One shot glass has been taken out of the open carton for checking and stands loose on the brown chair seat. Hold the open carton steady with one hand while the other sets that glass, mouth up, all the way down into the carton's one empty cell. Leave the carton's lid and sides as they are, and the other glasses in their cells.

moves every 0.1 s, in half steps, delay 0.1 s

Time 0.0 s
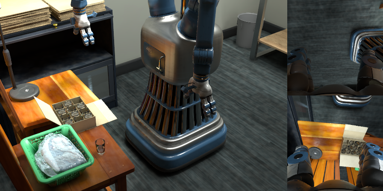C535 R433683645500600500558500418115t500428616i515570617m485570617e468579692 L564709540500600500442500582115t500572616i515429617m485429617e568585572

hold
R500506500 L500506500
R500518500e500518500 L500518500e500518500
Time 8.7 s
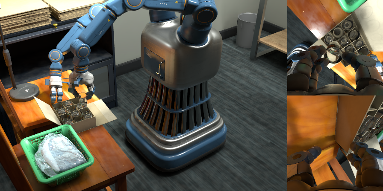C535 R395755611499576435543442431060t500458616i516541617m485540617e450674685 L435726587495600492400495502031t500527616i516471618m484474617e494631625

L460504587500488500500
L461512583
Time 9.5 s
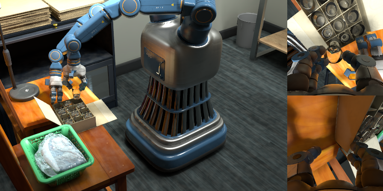C535 R395755611499576435543442431060t500458616i515541617m485540617e450673685 L424733609496600491400495495031t500527616i516471618m484474617e492643634

hold
hold
L500514500500498500500i493510496m506505498
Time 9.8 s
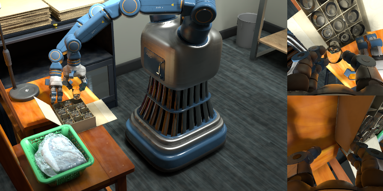C535 R395755611499576435543442431060t500458616i515541617m485540617e450674685 L424733609496600491400495495031t500527616i516471618m484474617e492643634

L497530500
L499538499
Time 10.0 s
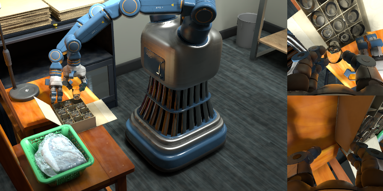C535 R395755611499576435543442431060t500458616i515541617m485540617e450674685 L424735609496600491400495495031t500527616i516471618m484474617e492646633

L500540500
L500540500
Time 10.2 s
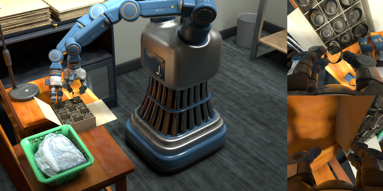C535 R395755611499576435543442431060t500458616i515541617m485540617e450673685 L424740609496600491400495494031t500527616i516471618m484474617e492651633

L499538499
L500530500
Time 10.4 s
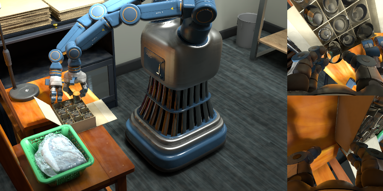C535 R395755611499576435543442431060t500458616i515541617m485540617e450673685 L424744609496600491400495494031t500527616i516471618m484474617e493656631

L500522500
Ri502496500 L500516500
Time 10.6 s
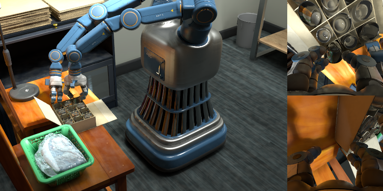C535 R395755611499576435543442431060t500458616i515541617m485540617e450673685 L424747609496600491400495494031t500527616i516471618m484474617e493657631

L501514499
Lm507505498
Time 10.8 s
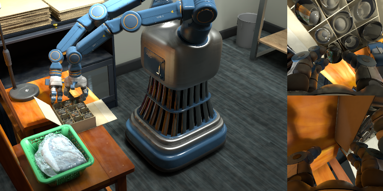C535 R395755611499576435543442431060t500458616i515541617m485540617e450673685 L424749609496600491400495494031t500527616i516471618m484474617e494661630

hold
hold
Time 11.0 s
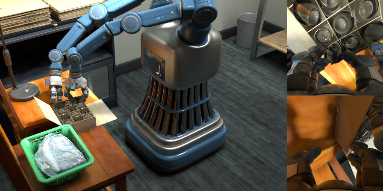C535 R395755611499576435543442431060t500458616i515541617m485540617e450673685 L424750609496600491400495494031t500527616i516471618m484474617e494661630

Lt500496498i498505498m502503499
Lt500499500i500501500m499500500
L500500500t500501500i500499500m500499500
Lt500502500i499498500m500498500
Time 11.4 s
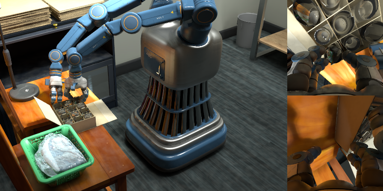C535 R395755611499576435543442431060t500458616i515541617m485540617e450674685 L424750609496600491400495494032t500527616i517471618m484474617e494661630

L500500500t500502500i499498500m501498500
Lt500502500m501498500
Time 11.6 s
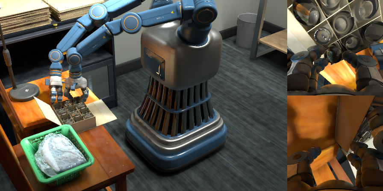C535 R395755611499576435543442431060t500458616i515541617m485540617e450674685 L424750609496600491400495494035t500528616i517469618m483473617e494661630

Li499499500m501498500
hold
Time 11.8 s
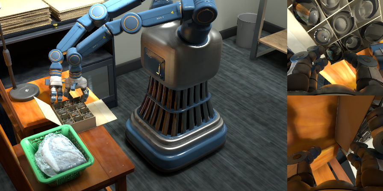C535 R395755611499576435543442431060t500458616i515541617m485540617e450674685 L424750609496600491400495494036t500529616i516468618m484472617e494661630

Li500501500
hold
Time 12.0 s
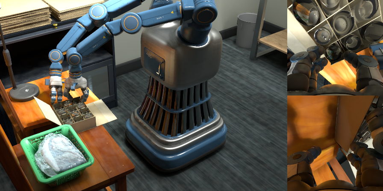C535 R395755611499576435543442431060t500458616i515541617m485540617e450674685 L424750609496600491400495494038t500530616i516468618m484471617e494661630

hold
L500484500t500506500i500496500m500495500
L500464500t500512500i500491500m500489500
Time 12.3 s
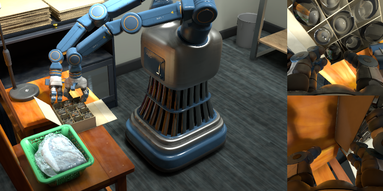C535 R395755611499576435543442431060t500458616i515541617m485540617e450674685 L424749609496600491400495494038t500530616i516469618m484471617e493659630

L501444499t500517500i500485499m501484500
R500500500 L506430495t500518500i500483499m501482500
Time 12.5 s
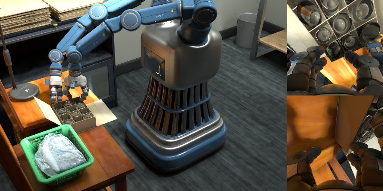C535 R395755611499576435543442431060t500458616i515541617m485540617e450673685 L424746609496600491400495494044t500534616i516466618m484468617e493656631

R501488501 L515422484
R503470503 L524422473m500491500
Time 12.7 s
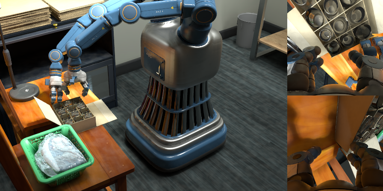C535 R395754611499576435543442431060t500458616i516540617m485540617e449672686 L425736608495600491400495494068t500546616i516455618m485456618e492642633

R505448512i501499500 L530432465
R510436523i499502500 L533444459
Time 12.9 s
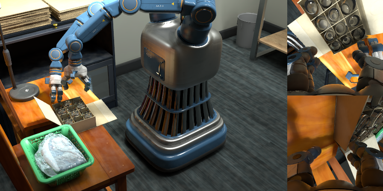C535 R396752612498577436543442431059t500458616i517538617m485540617e448669688 L427730605495600491400495494076t500550616i516451617m485452617e493637633

R518438538 L529460463
R524448548500500500500i498503500 L523474474
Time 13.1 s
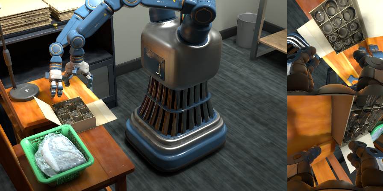C535 R397745614498577436543443430059t500458616i517538617m485540617e444661694 L431723601495600491400495494079t500551616i516450617m485450618e494629632

R522460542i499502500 L512486487
R515474529
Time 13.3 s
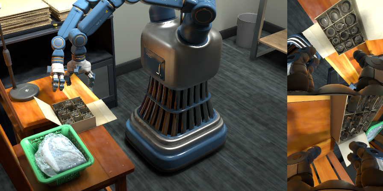C535 R400738621497577436543443430060t500458616i516540617m485540617e442649704 L434720598496600492400495494079t500552616i516450617m485450618e495624631

R508486515
hold
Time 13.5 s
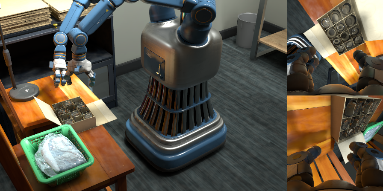C535 R401736623498577436543443430060t500458616i515540617m485540617e442647706 L434720597496600491400495494079t500552616i516450617m485450618e495624631

hold
hold
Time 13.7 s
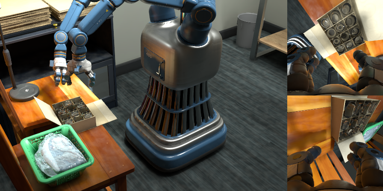C535 R401735623498577436543443430060t500458616i515540617m485540617e442647706 L434720597496600491400495494079t500552616i516450617m485450618e495624631

hold
hold
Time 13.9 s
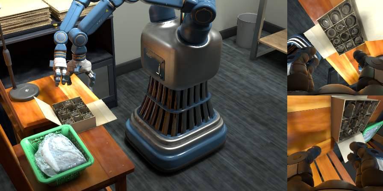C535 R401735623498577436543443430060t500458616i515540617m485540617e442647706 L434720597496600491400495494079t500552616i516450617m485450618e495624631

hold
hold
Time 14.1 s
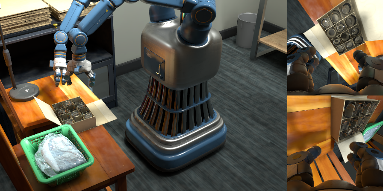C535 R401735623498577436543443430060t500458616i515540617m485540617e442647706 L434720597496600491400495494079t500552616i516450617m485450618e495624631

hold
hold
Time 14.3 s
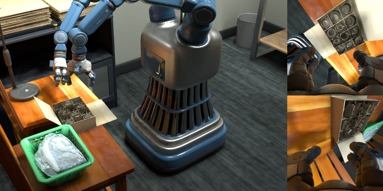C535 R401735623498577436543443430060t500458616i515540617m485540617e442647706 L434720598496600491400495494079t500552616i516450617m485450618e495624631

done
